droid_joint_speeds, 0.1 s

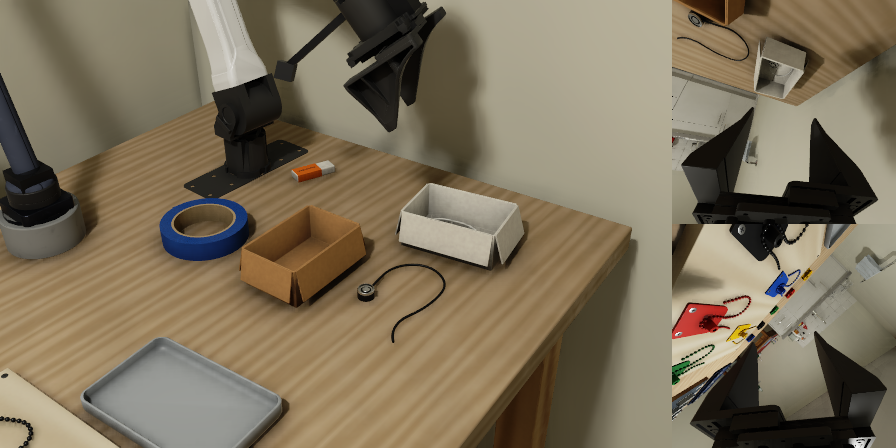R joints -42 -58 161 22 42 10, 277 -318 94, 90 18 -39, 8 82 56, 75. L joints 2 -23 118 51 104 19, 330 319 150, 55 23 -80, -36 93 1, 75. Camera 854 -343 517, -59 61 -53, 74 68 -3

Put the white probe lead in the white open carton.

done
